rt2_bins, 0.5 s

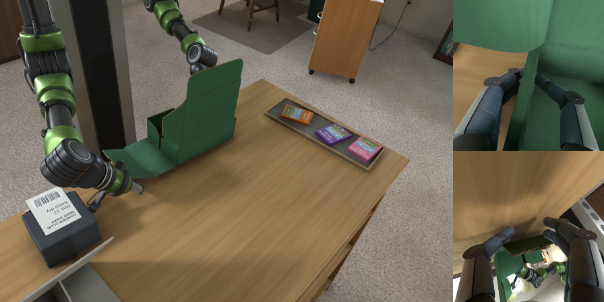R 424 -251 25, -46 50 -74, -88 -40 27, 47, tips 0 -33 146, 12 32 146, -12 32 146. L 460 108 21, 73 11 -67, 9 -99 -6, 5, tips 0 17 144, 12 -5 146, -12 -5 143. Base. Camera 1004 -582 746, -45 58 -68, 73 68 9

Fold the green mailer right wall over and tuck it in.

0 133 124 136 122 121 124 157 128 128 128 128 128 128 128 128 128 129 128 130 128 128 128 255 128 129 129 128 128 128 128 126 129 128 128 128
